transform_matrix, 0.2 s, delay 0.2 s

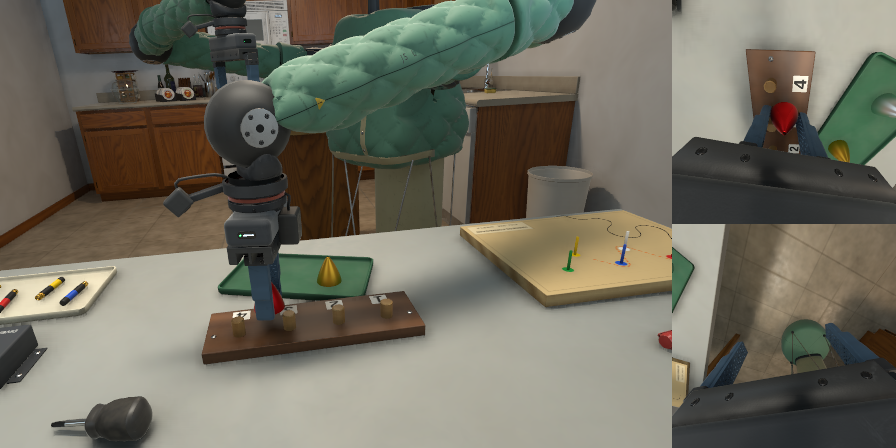R 634 98 1061, 0 0 -100, 0 -100 0, 110. L 901 531 847, 0 0 -100, -74 -67 0, 37. Camera 1148 907 1102, -66 -67 -35, -70 71 -5
right matrix: 1.000 -0.001 -0.003 0.634 -0.001 -1.000 -0.002 0.098 -0.003 0.002 -1.000 1.061; gripper: 0.110
left matrix: 0.668 -0.745 -0.001 0.901 -0.745 -0.668 -0.001 0.531 0.000 0.002 -1.000 0.847; gripper: 0.037

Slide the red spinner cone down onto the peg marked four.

right matrix: 1.000 -0.001 -0.002 0.635 -0.001 -1.000 -0.001 0.098 -0.002 0.001 -1.000 1.061
left matrix: 0.667 -0.745 -0.003 0.941 -0.745 -0.667 -0.001 0.522 -0.001 0.003 -1.000 0.859; gripper: 0.036
